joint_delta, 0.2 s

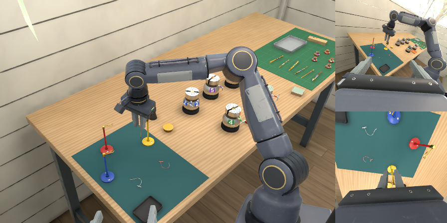R joints 34 37 48 75 -52 85 -56, 536 -335 142, 2 -9 -100, 95 -30 4, 17. L joints 12 11 5 105 56 74 80, 432 102 283, 12 -95 -28, -95 -19 23, 110. Torso joints 481. Camera 274 451 880, 16 -76 -63, -98 -22 2

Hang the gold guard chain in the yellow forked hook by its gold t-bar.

R488513494477491529457496
